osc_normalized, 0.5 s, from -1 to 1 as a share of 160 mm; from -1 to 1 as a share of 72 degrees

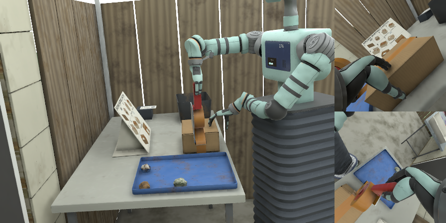R 454 -58 348, -11 -46 -88, 32 83 -47, 18, tips 11 24 104, 18 54 106, 5 55 105. L 278 -226 105, 19 -25 -95, -86 43 -28, 74, tips 13 4 105, 18 -82 105, 3 -83 105. Base. Camera 1051 1361 660, -29 -92 -25, -94 32 -8

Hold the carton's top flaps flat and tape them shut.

[-0.008, -0.012, 0.014, 0.017, -0.009, -0.002, 0.93, 0.000, 0.000, 0.000, 0.000, 0.000, 0.000, 0.000, 0.000, 0.000, 0.000, 0.002, 0.001, 0.000, 0.000, 0.000, -0.47, 0.000, 0.000, 0.000, 0.000, 0.000, 0.000, 0.000, 0.000, 0.000, 0.000, 0.000, 0.000]
